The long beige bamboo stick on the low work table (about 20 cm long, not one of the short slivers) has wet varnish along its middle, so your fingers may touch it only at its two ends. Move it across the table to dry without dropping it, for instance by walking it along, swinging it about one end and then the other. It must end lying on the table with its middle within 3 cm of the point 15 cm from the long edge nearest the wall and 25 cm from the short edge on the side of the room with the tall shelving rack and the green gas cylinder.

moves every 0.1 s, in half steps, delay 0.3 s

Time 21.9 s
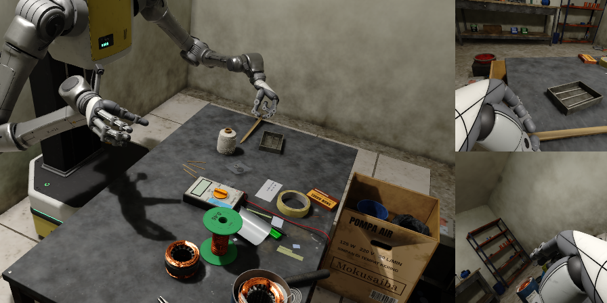C533 R458624458596519477482476405104t509490633i525612635m507613635r489613631e341669497 L552682592477579443407500537000t518461622i519440624m507452571r489455563e479660693

Le526456534
Le544426551
Li500505498e550412551
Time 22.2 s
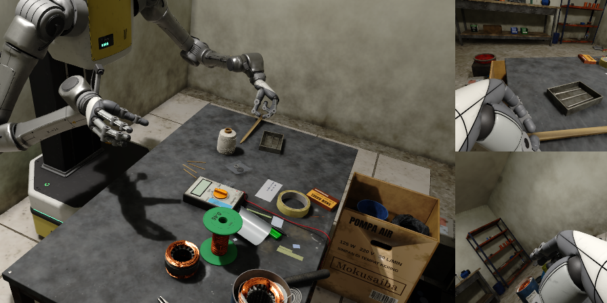C533 R458624458596519477482476405104t509490633i525612635m507613635r489613631e341669497 L552682592477579443407500537000t518461622i519440624m507452571r489455563e479660693

Lt501494498i501506497m500500499r500499499e548412540
Lt500493498i501507497m500500498r500499498e545414530
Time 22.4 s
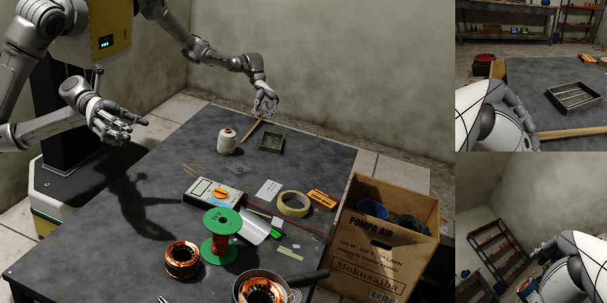C533 R458624458596519477482476405104t509490633i525612635m507613635r489613631e341669497 L552682592477579443407500537000t518461622i519440624m507452571r489455563e481657696

Lt501492497i502508496e543418521
Lt500493498i501507497m500500498r500499498e542422514
